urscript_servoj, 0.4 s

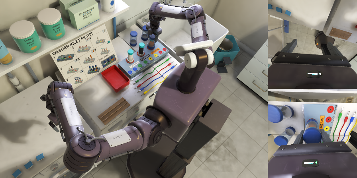R joints 104 56 -134 64 -64 20 -164, 520 -510 139, -1 0 -100, -100 10 1, 56. L joints -22 128 21 109 -72 30 129, 438 367 326, 0 0 -100, 0 -100 0, 110. Torso joints 850. Base. Camera -34 510 1320, 28 -43 -86, -79 -61 5
servoj([1.8147, 0.9739, -2.3316, 1.1165, -1.1180, 0.3561, -2.8695]) # right
rq_move(125) # right
servoj([-0.3902, 2.2269, 0.3723, 1.9064, -1.2534, 0.5261, 2.2449]) # left
rq_move(0) # left
set_torso([0.850])
set_base([0.000, 0.000, 0.0000])

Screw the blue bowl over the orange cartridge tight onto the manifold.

servoj([1.7877, 0.9776, -2.2844, 1.0987, -1.1425, 0.3417, -2.6989]) # right
rq_move(163) # right
